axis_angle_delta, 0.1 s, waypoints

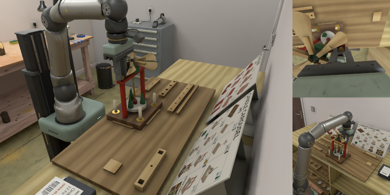R 478 -100 1079, 0 3 -100, -1 -100 -3, 23. Base. Camera 903 -687 1381, -42 77 -48, 88 48 -1

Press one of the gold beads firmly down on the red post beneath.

position: 0.0 0.0 -0.2; rotation: -0.81 -0.53 0.25 0.3
